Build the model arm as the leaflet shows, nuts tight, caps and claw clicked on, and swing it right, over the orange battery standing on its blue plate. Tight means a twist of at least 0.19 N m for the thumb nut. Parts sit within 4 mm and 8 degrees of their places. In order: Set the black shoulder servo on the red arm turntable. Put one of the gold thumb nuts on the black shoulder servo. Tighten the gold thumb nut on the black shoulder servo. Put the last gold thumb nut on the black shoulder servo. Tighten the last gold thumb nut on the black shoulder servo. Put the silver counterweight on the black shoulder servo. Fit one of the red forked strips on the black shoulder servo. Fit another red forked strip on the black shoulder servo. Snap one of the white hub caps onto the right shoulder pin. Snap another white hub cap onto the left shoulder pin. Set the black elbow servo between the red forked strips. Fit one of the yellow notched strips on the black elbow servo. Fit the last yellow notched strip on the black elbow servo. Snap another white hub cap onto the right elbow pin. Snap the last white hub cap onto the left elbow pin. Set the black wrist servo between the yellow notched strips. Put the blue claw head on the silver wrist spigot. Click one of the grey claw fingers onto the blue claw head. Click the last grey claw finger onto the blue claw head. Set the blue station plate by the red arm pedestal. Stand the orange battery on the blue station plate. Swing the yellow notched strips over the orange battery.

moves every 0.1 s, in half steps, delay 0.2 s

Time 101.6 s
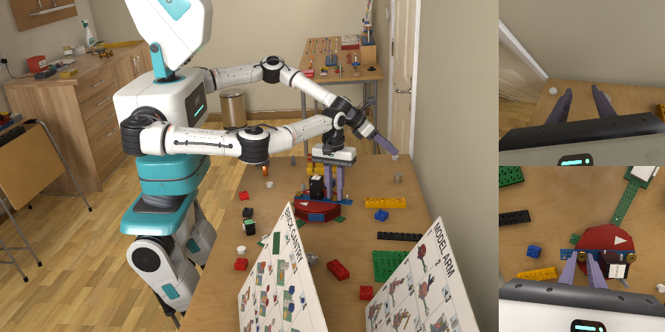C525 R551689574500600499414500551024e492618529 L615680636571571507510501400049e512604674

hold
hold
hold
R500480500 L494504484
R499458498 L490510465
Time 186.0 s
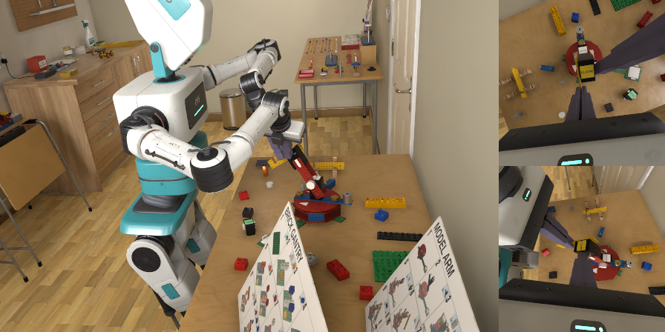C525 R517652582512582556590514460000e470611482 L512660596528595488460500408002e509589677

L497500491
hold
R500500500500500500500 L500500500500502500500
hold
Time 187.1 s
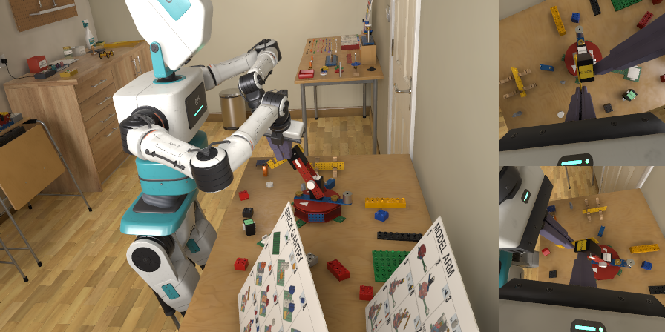C525 R517652582512582555590514460000e470611482 L512660595528595488461500408002e509589676

hold
hold
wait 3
R493496481 L493480504
R487492460 L488460507500502500500
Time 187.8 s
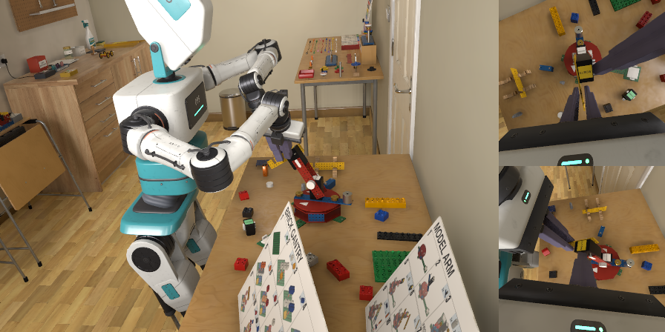C525 R517652582512582556590514460000e470611482 L512660595528595488460500408014e509589676

R481492440 L488454507500514500500
R480494423 L493458510500528500507
R482496407 L505468518501542502500
R483502397 L513476525501552502500
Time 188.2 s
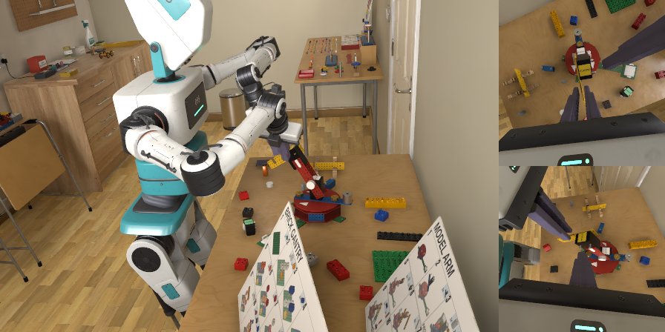C525 R515651574513582556590514459000e463611476 L510653596528595486456500410014e508586679

R486504402 L522484532500558500500
R491504414 L526490537500560500500
R493504433 L530498540502560501500
R496504451 L531504541502558501500
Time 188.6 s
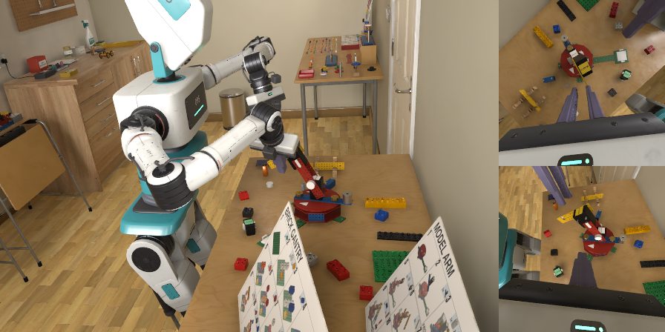C525 R511650552513582556590514459000e447611466 L512648601520595478426500433021e503589691

R497502474 L533508543502558501500
R498500493 L534510546502560499500e480518532
R500500500e502496501 L536516546501560498500
Re502494501 L536520546502560499500
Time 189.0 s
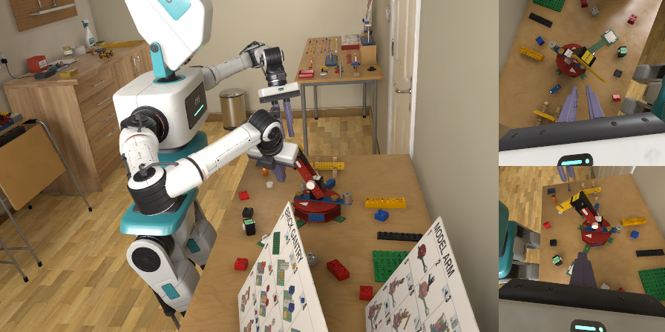C525 R509651541512582556590514460000e439611464 L519648610508596472404500472021e498596702

L537524551502562499500
L541528552502564499500
L541532552502564499500
L543538553502566499500
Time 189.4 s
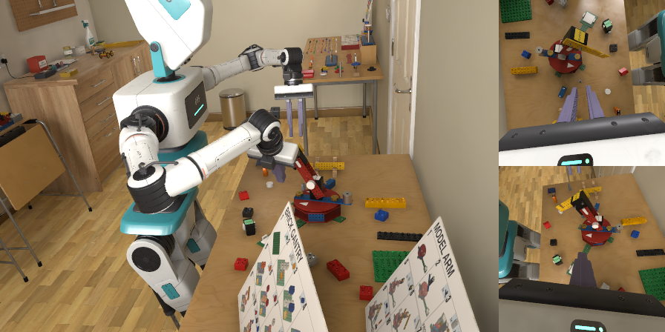C525 R509651541512582556590514460000e439611464 L527652621495596472402500518021e496600706

L542542555501566498500
L543546557501566498500
L543552557501568496500
L544556555503570497500
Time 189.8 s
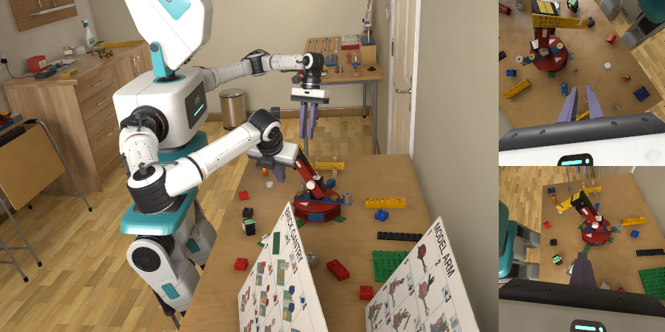C525 R509651541512582556590514460000e439611464 L537660633482596478422500563021e498605703

L544562555503572497500
L541568552501574496500
L534568546501570496500
L526566537501564496500
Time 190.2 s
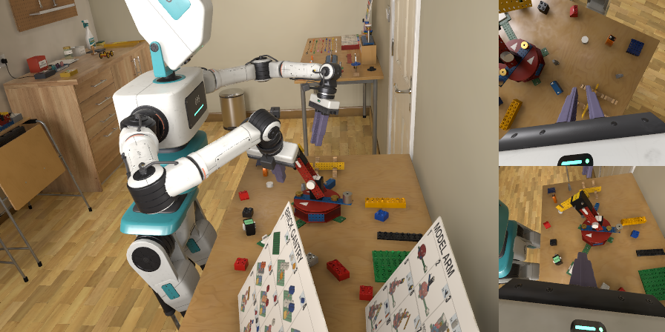C525 R509651541512582556590514460000e439611464 L546673645474596490465500594021e503609696

L516558524501548496500
L507544512501530498500
L501524504501514498500
hold
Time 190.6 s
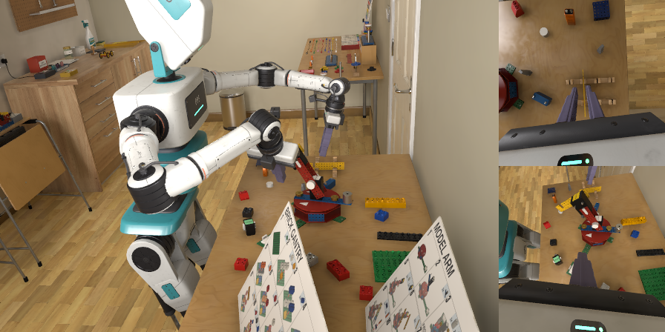C525 R509651541512582556590514460000e439611464 L552687654474596502511501599021e506614691

hold
hold
L500518500
L496536501500498500500
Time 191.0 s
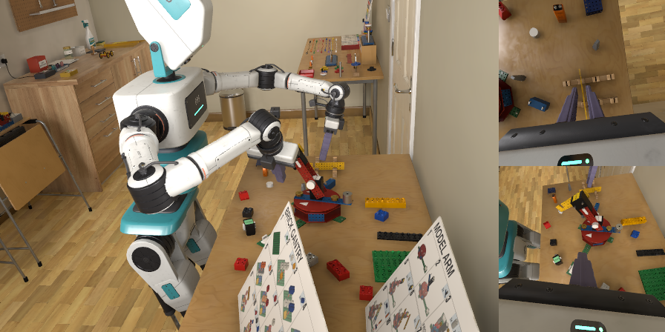C525 R509651541512582556590514460000e439611464 L552690654474597504517501598021e506615690

L494542500
L496536501
L498522499
L500506500
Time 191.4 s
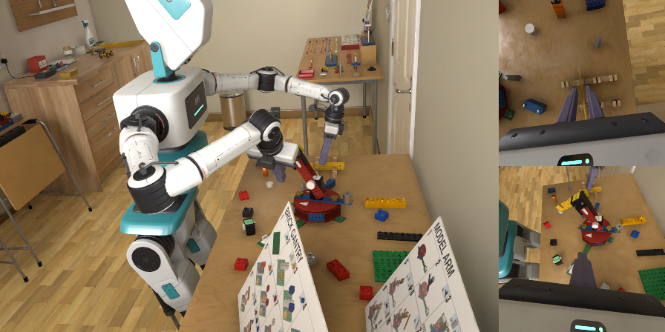C525 R509651541512582556590514460000e439611464 L552696654474597504516501599021e505618690

hold
hold
L500500500500500500494
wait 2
L500500500500500500494
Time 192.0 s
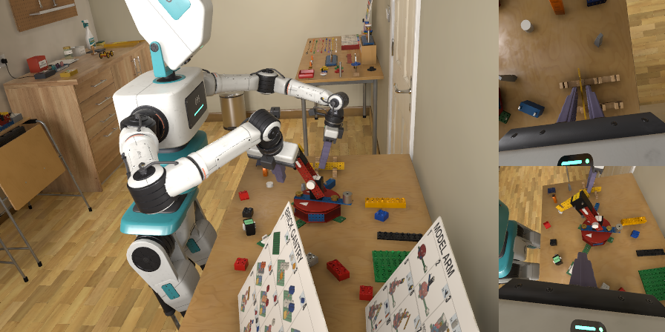C525 R509651541512582556590514460000e439611464 L551699654474597504517501599021e505619690

hold
L500500500500500500497
hold
L500500500500500500497
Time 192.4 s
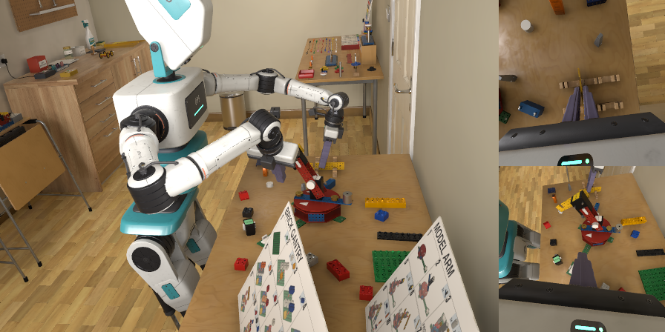C525 R509651541512582556590514460000e439611464 L551699654474597504517501599009e505619690

hold
hold
R506494506501504504500 L500488500500500500504
R516484515500510513500 L498468499
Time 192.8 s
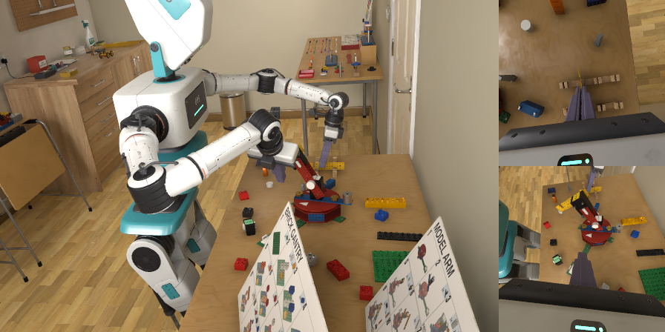C525 R509651541512582556590514460000e439611464 L551699654474597504517501599002e505619690

R527468529497518522500 L490448497499502496500
R536450540497524530500 L475434492499504489500e483462543
R540438554493530536500 L455422482498506487500
R544434568487536542500e610440577 L437412475496506486500
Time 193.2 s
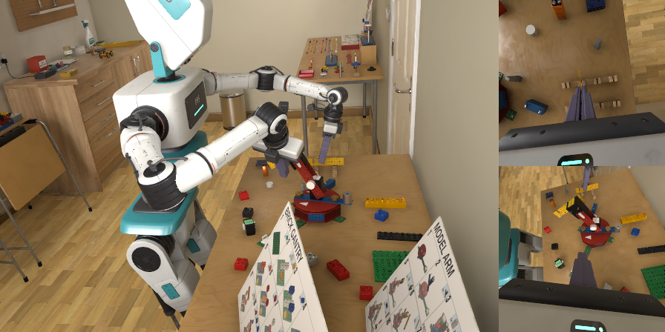C525 R513647544508583555585522453000e447610466 L550692654476597504517500599002e504616693

R543440578480542544500 L428406468496506486500
R539454585475548542500 L423408464496508486500
R531474591469550539500 L419412457496508486500
R525494591464552535500 L419416450496508486500
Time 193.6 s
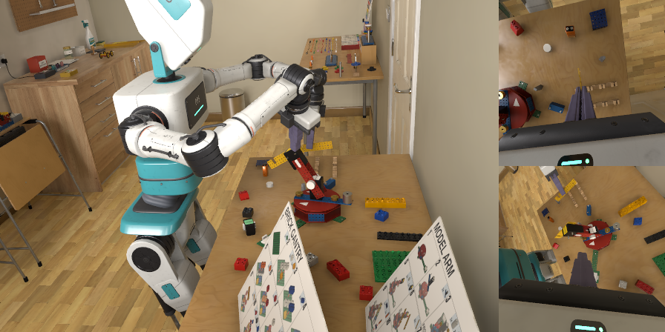C525 R522633559495588546559540430000e470598483 L538673649489599503522500598002e497607705

R518516591462552528500 L421422443494508484500
R511534589458552521500 L422426434494508484500
R504550585456552514500 L423432424494510484500
R497562579458552506500 L426440415493510483500e530448450
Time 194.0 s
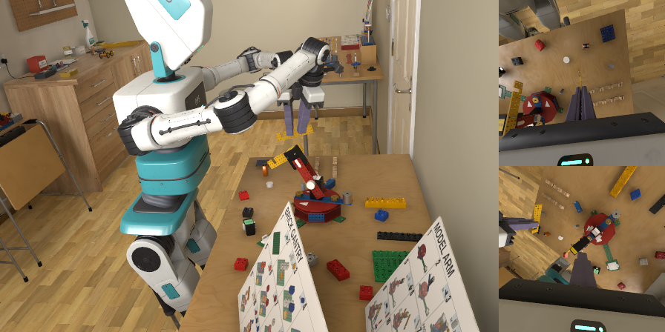C525 R528631579483595526516529406000e486586511 L520655638503600500528500596002e494601708

R491564564462548501500 L433456402491510481500
R486558546468540496500 L443472391491510481500
R485542523478528496500 L458494383493510483500
R485524500489516497500 L478518380492508485500
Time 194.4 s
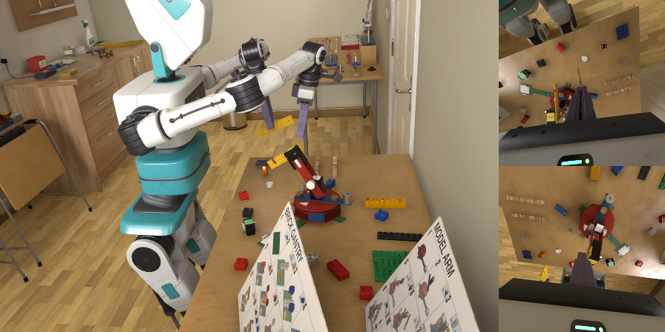C525 R527643596481598502477497403000e491585539 L504642620518598495534499594002e500590697

R488512490494508498500 L497542384492506491500
L513560395e525518403
R500502500 L526566416
R500500500 L533562441498500499500
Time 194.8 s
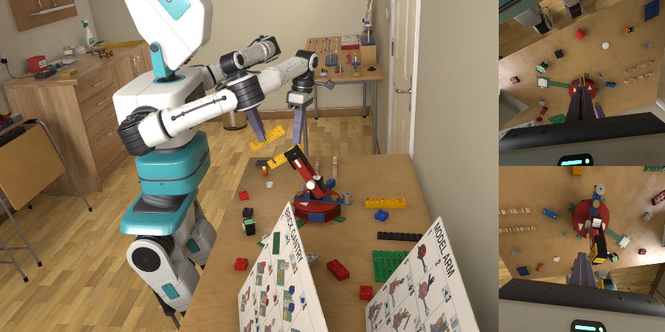C525 R524649598483598493462486408000e491586543 L499645596528595489539499592002e510586672

L534548471
L530530499
L520516510
hold
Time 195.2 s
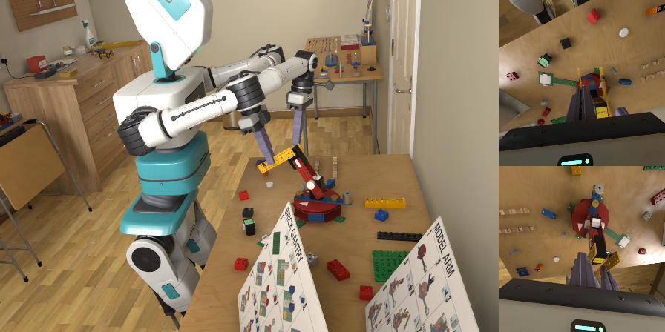C525 R524649597483598493462486408000e491586542 L505658583528595489540499592002e512592661

hold
L500500500
hold
R499500498
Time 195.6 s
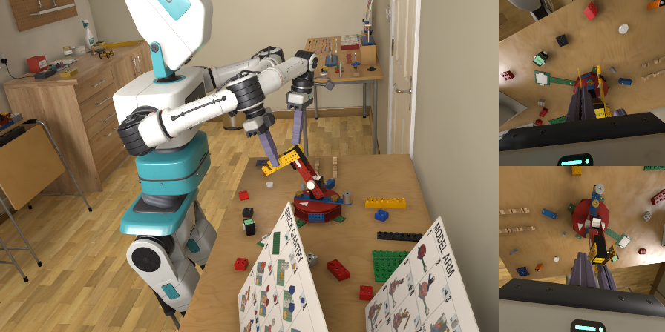C525 R524649597483598493462486408000e491586542 L507660584528595488540500592002e512594663

R495502494 L500500500501500498500
R497502491 L500498500
R497502491499500502500 L501498502
R495502490 L502500507
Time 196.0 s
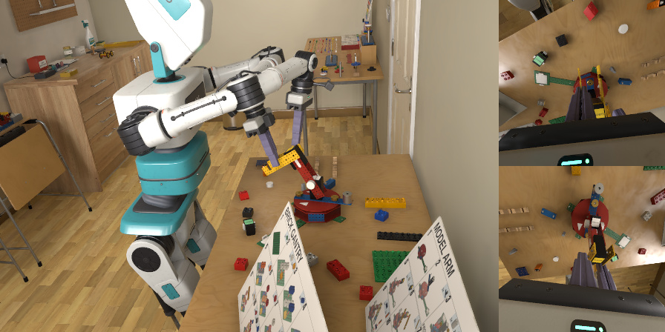C525 R524650597483598493462486408000e491586541 L507660584529595488540499592002e512593663

R495502490 L503500509
R495502490 L504500507
L504500507
L503500509
